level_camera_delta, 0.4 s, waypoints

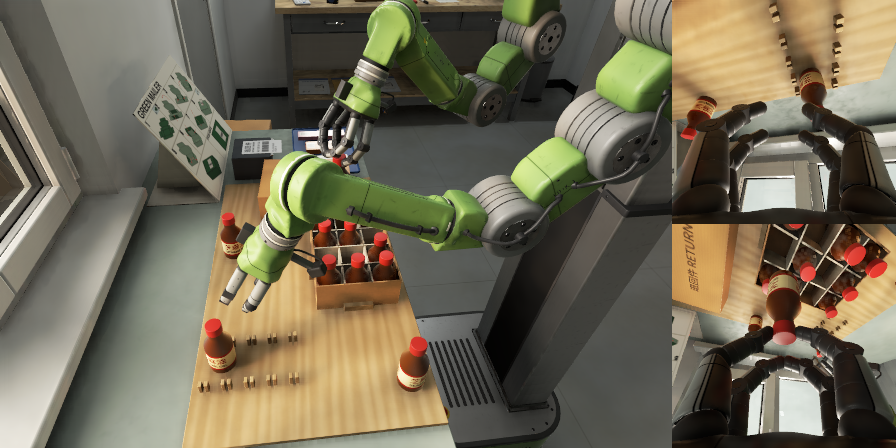R 2 407 702, -40 88 -25, 53 0 -85, 19, tips 19 -17 145, 18 19 146, -18 5 141, -18 -5 141. L -145 517 451, -45 88 10, -21 1 -98, 38, tips 18 27 146, 18 -27 147, -18 -27 146, -18 26 146. Base. Camera 1454, 1 64 77, 100 -1 0

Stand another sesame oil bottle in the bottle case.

R520556517501501499485t500527487i500462479m500477486r500523486 L443505458499488501501t500500500i500499500m500501500r500500500
